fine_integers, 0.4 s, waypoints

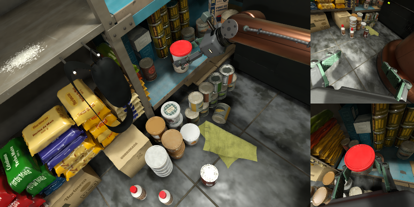R 381 -820 298, 71 -38 -60, -48 -88 -1, 71. L 443 82 318, -10 -76 -64, -99 14 -2, 138. Camera 407 -249 839, 14 -56 -82, -98 6 -21
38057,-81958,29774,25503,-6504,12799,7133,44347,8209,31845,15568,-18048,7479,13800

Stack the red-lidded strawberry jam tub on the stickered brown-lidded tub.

38629,-87776,27958,25195,-6956,12578,6648,44349,8218,31845,15564,-18047,7482,13798
